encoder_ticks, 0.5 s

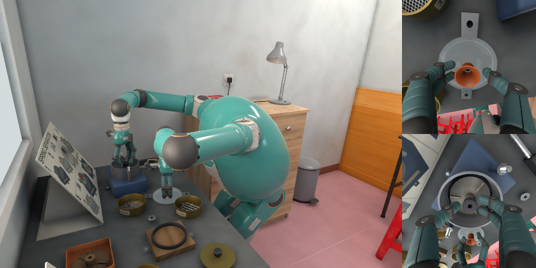R joints 121 44 -73 95 98 -93 -151, 500 -18 887, 0 1 -100, -66 -75 0, 31, tips 0 -24 145, 12 24 147, -12 24 147. L joints 116 64 -84 138 -89 79 -2, 347 116 807, -1 0 -100, -19 -98 0, 50, tips 0 34 145, 12 -33 146, -12 -33 147. Torso joints 355. Base. Camera 500 985 1348, -30 -90 -33, -95 31 2
3425,2553,1216,3125,3163,991,326,31,0,-24,145,12,24,147,-12,24,147,3369,2781,1093,3613,1031,2949,2023,50,0,34,145,12,-33,146,-12,-33,147,355,0,0,2048

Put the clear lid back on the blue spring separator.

3428,2552,1213,3124,3163,990,405,20,0,-16,144,12,16,146,-12,16,145,3369,2782,1093,3613,1031,2949,2022,50,0,34,145,12,-33,146,-12,-33,147,355,0,0,2048
